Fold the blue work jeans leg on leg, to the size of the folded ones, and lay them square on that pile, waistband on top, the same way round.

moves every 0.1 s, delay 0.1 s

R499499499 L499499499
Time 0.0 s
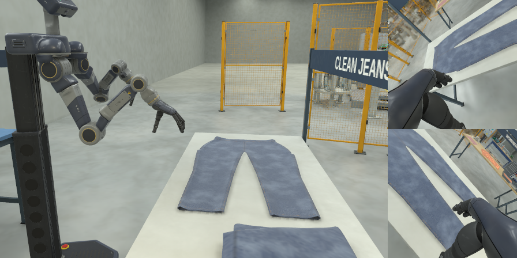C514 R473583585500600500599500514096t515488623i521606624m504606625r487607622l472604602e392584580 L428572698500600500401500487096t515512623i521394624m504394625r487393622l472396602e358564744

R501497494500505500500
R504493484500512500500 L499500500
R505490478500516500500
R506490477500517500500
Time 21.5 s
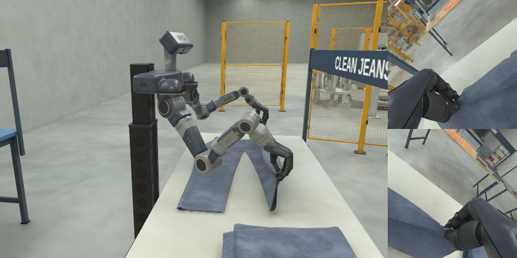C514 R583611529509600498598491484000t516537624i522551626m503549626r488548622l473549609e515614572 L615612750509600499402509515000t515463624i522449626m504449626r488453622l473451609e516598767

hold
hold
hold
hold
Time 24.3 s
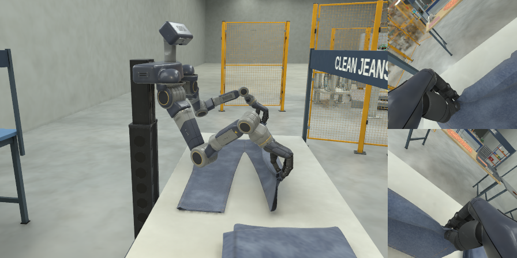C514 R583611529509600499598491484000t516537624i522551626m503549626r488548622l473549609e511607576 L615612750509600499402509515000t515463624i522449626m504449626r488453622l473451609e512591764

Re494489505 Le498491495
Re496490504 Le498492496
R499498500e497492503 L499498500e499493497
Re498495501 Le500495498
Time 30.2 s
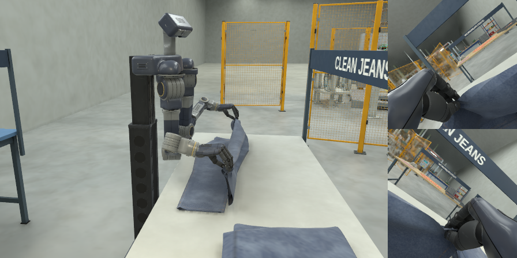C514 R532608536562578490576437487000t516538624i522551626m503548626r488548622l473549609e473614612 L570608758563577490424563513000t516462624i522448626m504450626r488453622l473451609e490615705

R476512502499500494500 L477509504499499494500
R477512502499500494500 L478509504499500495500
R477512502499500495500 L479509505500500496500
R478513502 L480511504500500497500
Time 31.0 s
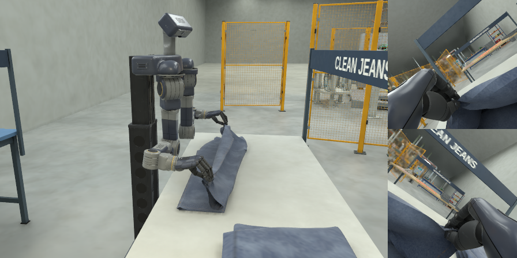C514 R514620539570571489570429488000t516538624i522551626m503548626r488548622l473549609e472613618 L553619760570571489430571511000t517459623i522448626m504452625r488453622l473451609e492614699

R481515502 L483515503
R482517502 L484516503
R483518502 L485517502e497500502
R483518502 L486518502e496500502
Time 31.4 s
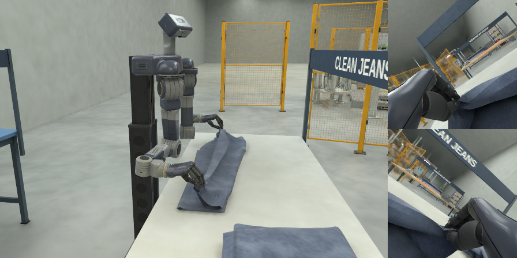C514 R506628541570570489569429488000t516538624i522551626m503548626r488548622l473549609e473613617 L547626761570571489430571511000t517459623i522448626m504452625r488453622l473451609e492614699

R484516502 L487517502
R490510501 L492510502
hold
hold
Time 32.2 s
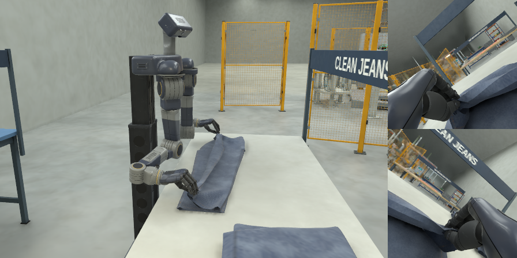C514 R501634542570571489570429488000t516538624i522551626m503548626r488548622l473549609e474614616 L543632762570571489430570511000t517459623i522448626m504452625r488453622l473451609e492614699

hold
hold
hold
hold
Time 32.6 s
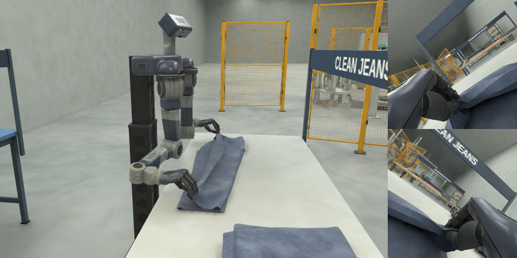C514 R501634542570571489570429488000t516538624i522551626m503548626r488548622l473549609e474614616 L543632762570571489430570511000t517459623i522448626m504452625r488453622l473451609e492614699

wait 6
R497503500500500503500 L497504502501500502500
R495507500500500506500 L495509502501500505500
R494508499501500507500 L495510502501500507500
R495507499501500507500 L495510502501500507500
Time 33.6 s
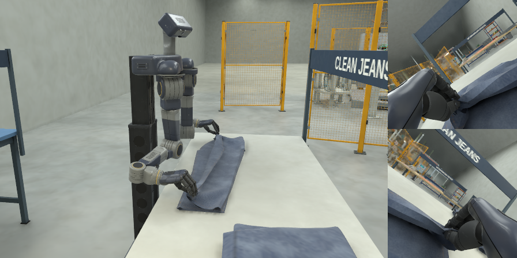C514 R499636542566575489574434488000t516538624i522551626m503548626r488548622l473549609e475614615 L541635762566575489426567511000t517459623i522448626m504452625r488453622l473451609e492614699

R496507499500500507500 L496509502501500506500
R496507499500500507500 L497508501502500506500
R497507499501500507500 L498507501502500507500
R498507499501500507500 L498507501501500507500
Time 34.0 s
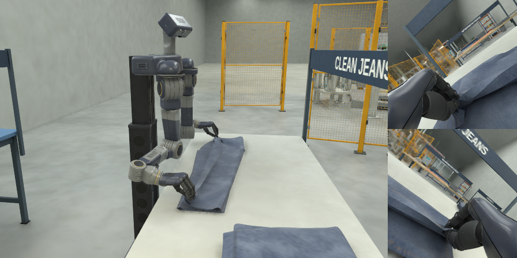C514 R498640542557581490580442487000t516538624i522551626m503548626r488548622l473549609e474614615 L540639763558581491420559513000t517458623i522447626m504452625r488453622l473451609e492614699

R498506499501499506500 L498506501501500507500
R498505499501500506500 L499506501501500506500
R499503499500500504500 L499504500501500504500
hold
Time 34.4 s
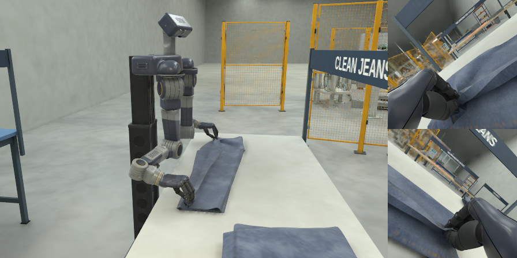C514 R497643542550586492585450486000t516538624i522551626m503548626r488548622l473549609e474614616 L539642763550586492415551514000t517457623i522447626m504453625r488453622l473451609e491614699

hold
hold
R499499499500500501500t504538479i496475487m502488493r500501500l499501500 L500499501500500501500t503468481i496527486m501508494r500498500l499499500
R500499499500500502500t502520491i498492495m501502497r499508500l499507501 L500500501500500502500t500486493i498511495m500496499r499489501l499493501
R500499500500500503500t499494500i499512500m501515500r499519500l498518501 L500500500500500502500t498512501i499490499m500481501r499479501l498482501
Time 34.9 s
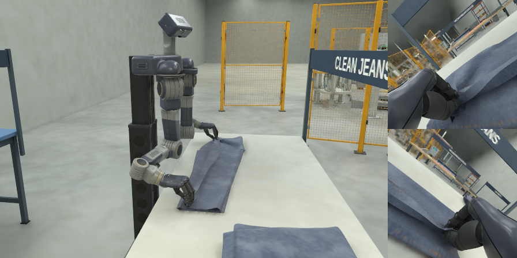C514 R497643541548587492586451487000t516538624i522552626m504549626r488548622l472550609e474614616 L539642763548587492414549514000t517457623i522446627m504453624r488452622l472450609e491614699

R499499500501500503500t499482501i499520500m500519500r499522501l500524500 L500499500501500503500t498523502i499482499m500476502r500478501l500478500
R500499500501500502500t499478501i500520499m500516499r501514500l501518499 L500499500501500503500t498526502i499480498m500480500r501487499
R500500500500500502500t499485500i500513499m500512499r501509499 L500500499500500502500t499516501i499487499r501492499l501490499
R500500500500500503500t500495500i500504500m500506500l501503499 L499500500500500502500t500505500i500496499m500497499
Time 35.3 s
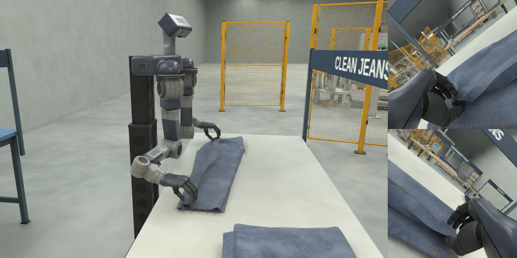C514 R497643541545589493588455486034t515522625i521572626m504569625r487570622l472574609e474614616 L539642763545589493412545514036t515479624i521428625m504428625r488430622l472428610e491614699

Rt500501500 L499500500500500503500t500499500i500501500
R500499500501500502500t500501500i500499500l500501500 L500500500500501503500m500500501
R499500500501500503500 L500500499500501502500i500501501
R500500500500500503500 L500499500500500502500
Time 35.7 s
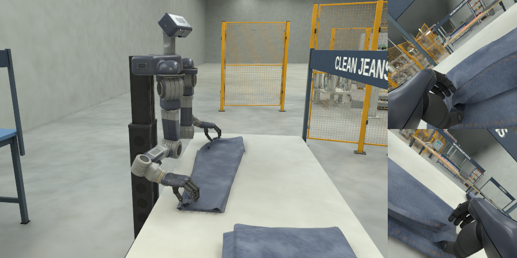C514 R496643541541591494590458486038t515520624i521573625m504573625r488573621l472576609e474614616 L539643763541591493410542515038t515480624i521427625m504427625r488427622l472425609e491614699

R500500500500500502500 L500499500501500503500
R499499500501500502500 L500500500501500503500
R499499500501500502500
L499500500500500501500
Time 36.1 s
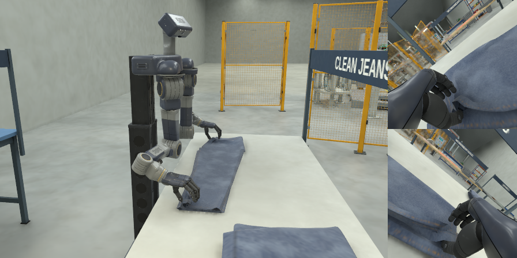C514 R496643541538592494591462485038t515520624i521573625m504573625r488573621l472576609e473614616 L539643763538592494409538515037t515479624i521427626m504427626r488427622l472425609e491614699

hold
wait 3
R500500500
R500501500
hold
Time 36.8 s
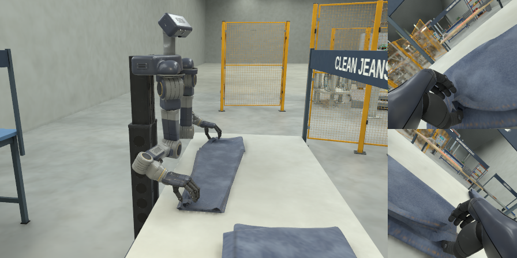C514 R496643541537593494591462485038t515520624i521573625m504573625r488573621l472576609e473614616 L539643763537593494409538515037t515479624i521427626m504427626r488427622l472425609e491614699

hold
hold
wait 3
Le496500500
hold
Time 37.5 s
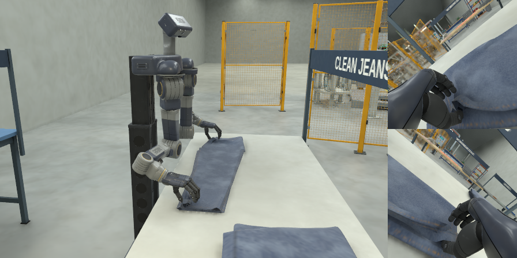C514 R496643541537593494591462485038t515520624i521573625m504573625r488573621l472576609e473614616 L539643763537593494409538515037t515479624i521427626m504427626r488427622l472425609e490614699

hold
hold
Le494500500
hold
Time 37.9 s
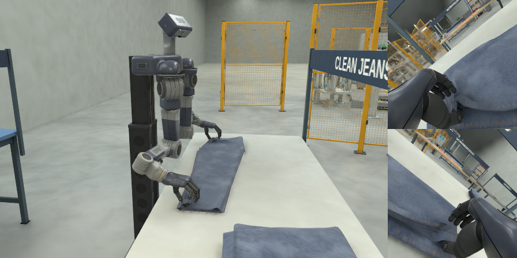C514 R496643541537593494591462485038t515520624i521573625m504573625r488573621l472576609e473614616 L539643763537593494409538515037t515479624i521427626m504427626r488427622l472425609e489614699

hold
Le493500500
hold
Le491499500
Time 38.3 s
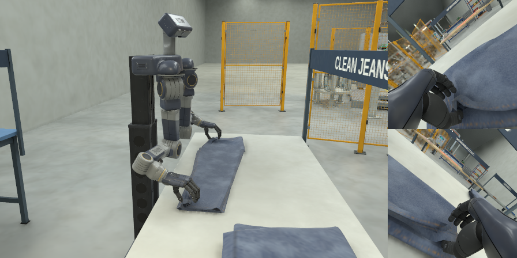C514 R496643541537593494591462485038t515520624i521573625m504573625r488573621l472576609e473614616 L539643763537593494409538515037t515479624i521427626m504427626r488427622l472425609e487614700

hold
Le488499501
Le483499502
Le481498503
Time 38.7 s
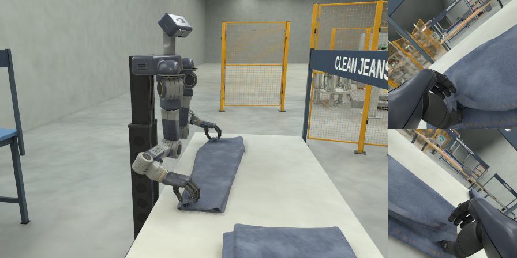C514 R496643541537593494591462485038t515520624i521573625m504573625r488573621l472576609e473614616 L539643763537593494409538515037t515479624i521427626m504427626r488427622l472425609e482614700

Le477496503
Le472494505
L499500500e469492508
Le467490510
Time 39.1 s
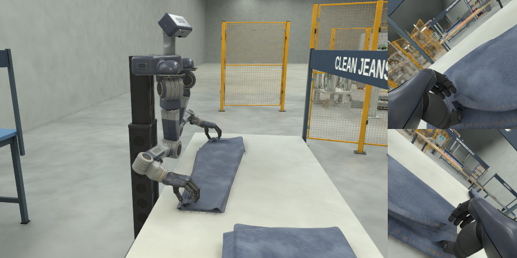C514 R496643541537593494591462485038t515520624i521573625m504573625r488573621l472576609e473614616 L539643763537593494409538515037t515479624i521427626m504427626r488427622l472425609e470611703

Le467489512
Le472489511
Re495499502
hold
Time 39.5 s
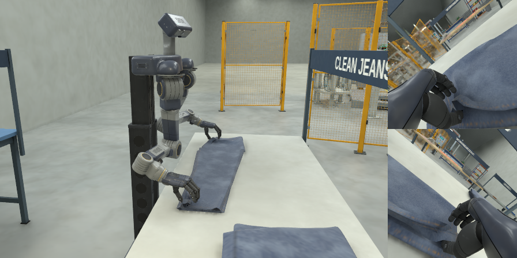C514 R496643541537593494591462485038t515520624i521573625m504573625r488573621l472576609e473613616 L539643763537593494409538515037t515479624i521427626m504427626r488427622l472425609e459607707

Re490499504
R500500500e486499505
Re485498505
Re484497505
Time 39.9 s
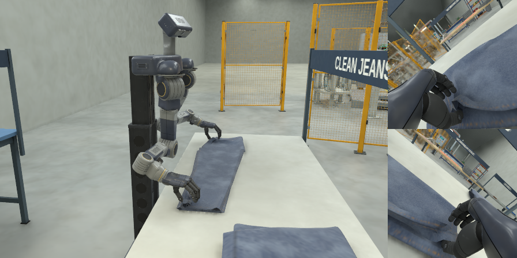C514 R496643541537593494591462485038t515520624i521573625m504573625r488573621l472576609e467613618 L539643763537593494409538515037t515479624i521427626m504427626r488427622l472425609e459607707

Re481496505
Re477495505
Re474494504
Re472492504
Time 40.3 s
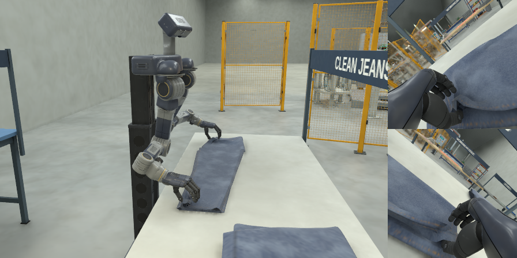C514 R496643541537593495591462485038t515520624i521573625m504573625r488573621l472576609e458611619 L539643763537593494409538515037t515479624i521427626m504427626r488427622l472425609e459607707

Re471490503
R499500500500500501500e471490501 L499499501500500501500
R498500500500500503500e480493500 L498499501500500503500
R496499500500500505500 L496500500501500505500
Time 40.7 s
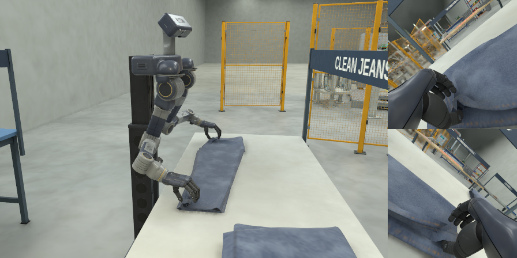C514 R496643541535594495592465485038t515520624i521573625m504573625r488573621l472576609e446607620 L538643763535593494408536515037t515479624i521427626m504427626r488427622l472425609e459607708

R495499500500500506500 L496500500501499506500
R495500500501500506500 L496500500501499507500
R495500500501500506500 L495500500501500507500
R495500500501500506500 L495499501501500506500
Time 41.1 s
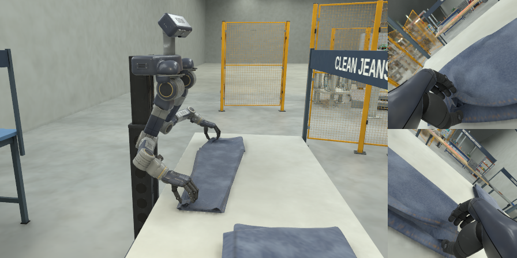C514 R493643541526596496595473485038t515520624i521573625m504573625r488573621l472576609e444606619 L536643763526597496405526515037t515479624i521427626m504427626r488427622l472425609e457606709

R495500500501500506500 L494500501501500506500
R494500500500500507500 L493500501501500506500e492495506
R492500501500500507500 L491500501501500506500e492495506
R490500501501500506500 L490500501501500507500
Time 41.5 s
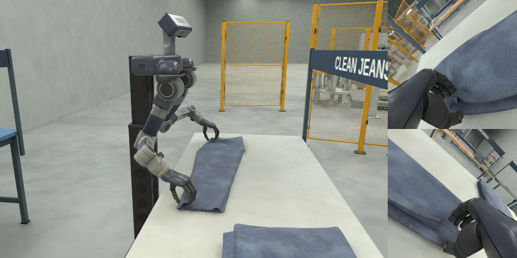C514 R490643542516599497597483485038t515520624i521573625m504573625r488573621l472576609e442605618 L532643764517599497403517515037t515479624i521427626m504427626r488427622l472425609e454604711

R489500500501500506500 L490500501501500507500
R489500500501500506500 L489500502501500506500
R487500501501500505500 L486500502501500504500
R484500501501500503500 L483500502500500502500
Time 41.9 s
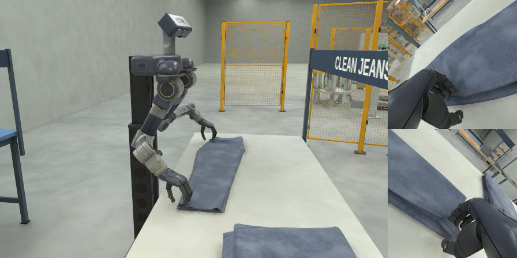C514 R484643542508600498598492484038t515520624i521573625m504573625r488573621l472576609e440604617 L527643764508600499401508515037t515479624i521427626m504427626r488427622l472425609e451603713

R482500502501500502500 L482499502500501502500
R482499502500500502500 L482499503500500502500
R484495500500500503500 L484496503501500503500
R487490499501500504500 L486492504501500504500
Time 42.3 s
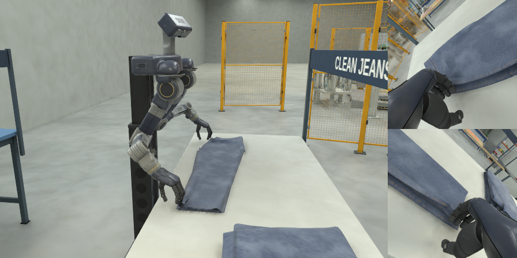C514 R477642543504600499599496484038t515520624i521573625m504573625r488573621l472576609e437602618 L519642766505600499401505516037t515479624i521427626m504427626r488427622l472425609e448600712

R491487498501500504500 L489488504500500504500
R495485497500500503500 L492486504500500503500
R498483496 L495484504
R499482496 L497483504
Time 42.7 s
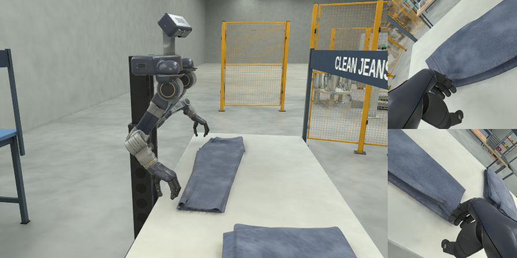C514 R473636542500600499599500484038t515520624i521573625m504573625r488573621l472576609e433601615 L515636768500600500401500516037t515479624i521427626m504427626r488427622l472425609e446598715

R500482497 L498482504
R500484497 L499483503
R500490498 L500490502
L500497500
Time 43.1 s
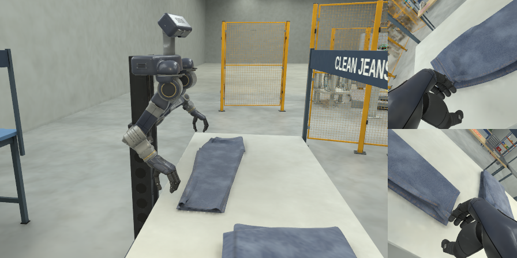C514 R473629540500600499599500484038t515520624i521573625m504573625r488573621l472576609e431599612 L514629769500600500401501516037t515479624i521427626m504427626r488427622l472425609e444597718

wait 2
L501500500
hold
B498497500
B493487500
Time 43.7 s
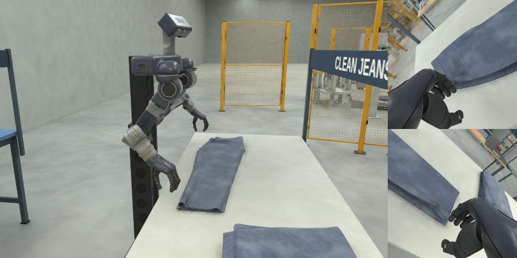C514 R473629540500600499599500484038t515520624i521573625m504573625r488573621l472576609e430599612 L514629769500600500401500516037t515479624i521427626m504427626r488427622l472425609e444597717

B487474500
R497502496501500500500 B481462500
L496496495501500500500 B476454499
B474451499
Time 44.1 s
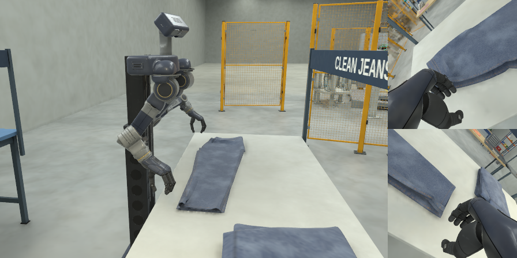C514 R465629529499600500599500484038t515520624i521573625m504573625r488573621l472576609e420599597 L506630758500600500401500516037t515479624i521427626m504427626r488427622l472425609e434597703

L499500500 B475452500
B478457500
B483466500
B489479500
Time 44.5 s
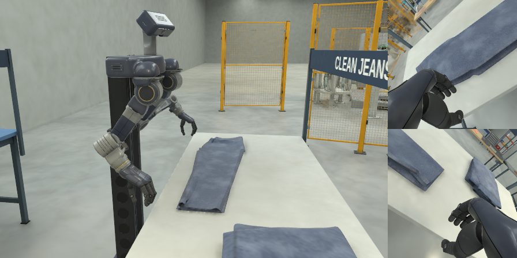C514 R450629510500600500599500484038t515520624i521573625m504573625r488573621l472576609e407599580 L491629738500600500401500516037t515479624i521427626m504427626r488427622l472425609e421597687

B495491500
hold
hold
R501500500
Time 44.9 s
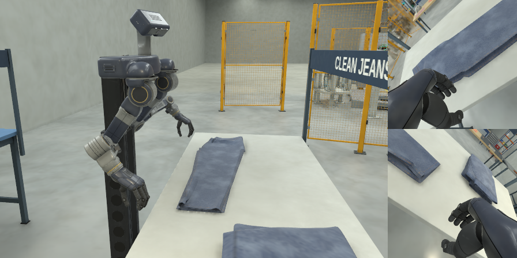C514 R448629507500600500599500484038t515520624i521573625m504573625r488573621l472576609e406599578 L489629736500600500401500516037t515479624i521427626m504427626r488427622l472425609e419597685

hold
hold
hold
hold
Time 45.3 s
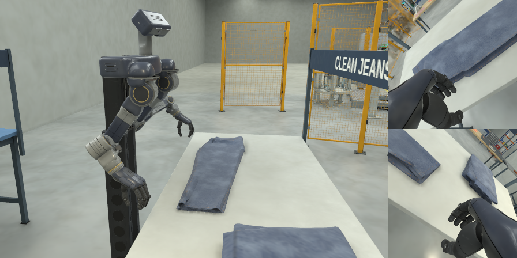C514 R448629507500600500599500484038t515520624i521573625m504573625r488573621l472576609e406599578 L489629735500600500401500516037t515479624i521427626m504427626r488427622l472425609e419597684

hold
hold
R502501501
R504503503501499499500
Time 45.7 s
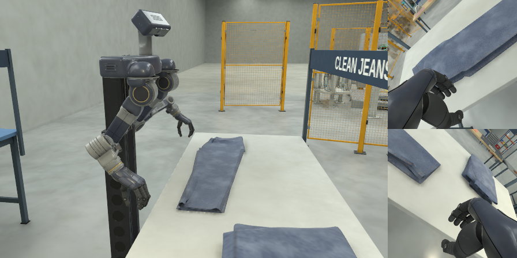C514 R448629507500600500599500484038t515520624i521573625m504573625r488573621l472576609e406599578 L489629735500600500401500516037t515479624i521427626m504427626r488427622l472425609e419597684

R507505506503499498500
R510507509504499497500
R513508512504498496500
R516509514504497495500
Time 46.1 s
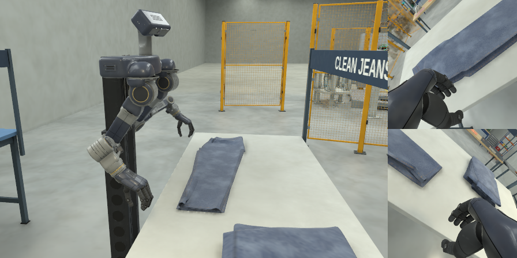C514 R452632510503600504599497486038t515520624i521573625m504573625r488573621l472576609e408601580 L489629735500600500401500516037t515479624i521427626m504427626r488427622l472425609e419597684

R520510516505497495500
R523510518506496494500
R527509519506495493500e514507507
R530508520506495492500e517508508
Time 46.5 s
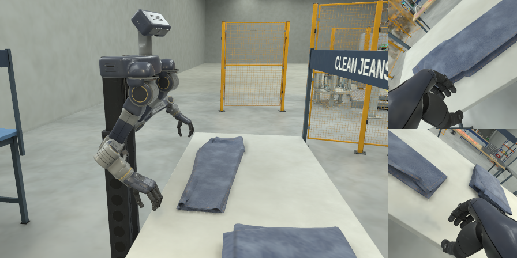C514 R462636518512599512599489491038t515520624i521573625m504573625r488573621l472576609e413603583 L489629735500600500401500516037t515479624i521427626m504427626r488427622l472425609e419596684

R534506521506495491500e517508507
R537503522506494490500e518509506
R539500522505493489500e520509505
R541497521504492488500e522508503
